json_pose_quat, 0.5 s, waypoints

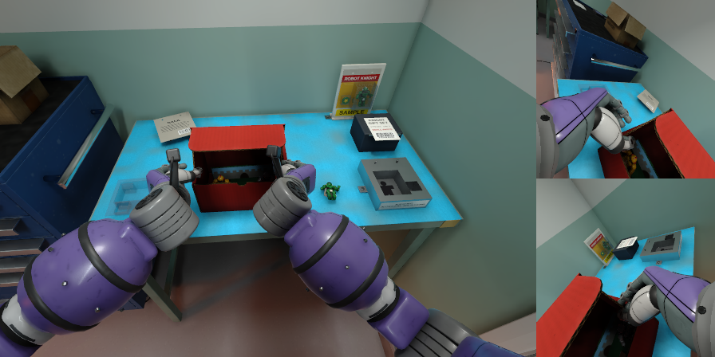R 572 -103 130, 81 32 -48, 23 -94 -24, 2, tips 15 37 124, 24 55 126, 6 54 125, -10 41 61. L 567 103 154, 75 -46 -47, -40 -89 23, 24, tips 15 -27 124, 23 -67 125, 6 -66 125, -10 -41 66. Base. Head -8 47. Camera 147 -11 556, 68 -9 -73, -14 -99 0
{"right": {"position": [0.572, -0.103, 0.130], "rotation": [0.164, -0.860, -0.042, -0.482], "gripper": 0.002, "thumb": [0.015, 0.037, 0.124], "index": [0.024, 0.055, 0.126], "middle": [0.006, 0.054, 0.125], "ring": [-0.010, 0.041, 0.061]}, "left": {"position": [0.567, 0.103, 0.154], "rotation": [0.204, 0.849, -0.123, 0.472], "gripper": 0.024, "thumb": [0.015, -0.027, 0.124], "index": [0.023, -0.067, 0.125], "middle": [0.006, -0.066, 0.125], "ring": [-0.010, -0.041, 0.066]}, "base": [0.000, 0.000, 0.000], "head": [-0.140, 0.819]}

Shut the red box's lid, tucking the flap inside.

{"right": {"position": [0.573, -0.102, 0.130], "rotation": [0.168, -0.862, -0.041, -0.477], "gripper": 0.000, "thumb": [0.015, 0.042, 0.123], "index": [0.023, 0.050, 0.124], "middle": [0.006, 0.052, 0.124], "ring": [-0.010, 0.042, 0.060]}, "left": {"position": [0.556, 0.134, 0.184], "rotation": [0.190, 0.855, -0.250, 0.413], "gripper": 0.046, "thumb": [0.015, -0.017, 0.124], "index": [0.023, -0.077, 0.125], "middle": [0.006, -0.077, 0.125]}, "head": [-0.134, 0.820]}
